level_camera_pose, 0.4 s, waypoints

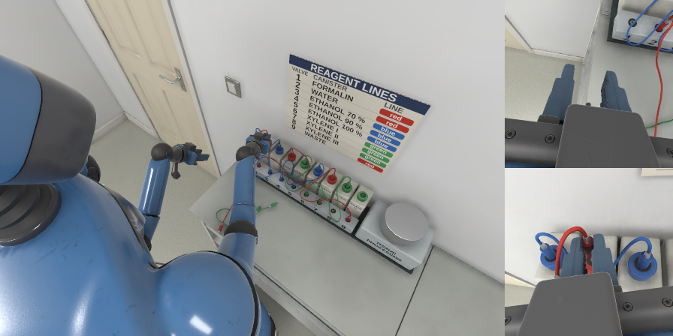R 9 855 758, 36 47 81, 92 -1 -40, 12. L -268 860 675, 42 74 52, 78 0 -62, 33. Base. Camera 1065, -5 82 57, 100 6 0
R502714439536547581592499460012 L433715419542574552578500438033 B500500500

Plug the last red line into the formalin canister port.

R503714440536547581592500460000
